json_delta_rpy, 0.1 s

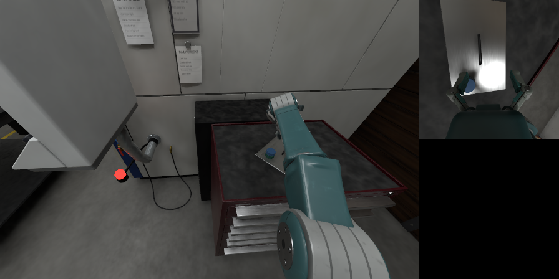R 326 625 211, 52 9 -85, 57 -78 26, 70. Base. Head 83 41. Camera -49 243 590, 9 75 -66, 99 -12 0

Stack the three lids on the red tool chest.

{"arm": {"position": {"x": -4.4, "y": -8.2, "z": 9.6}}}
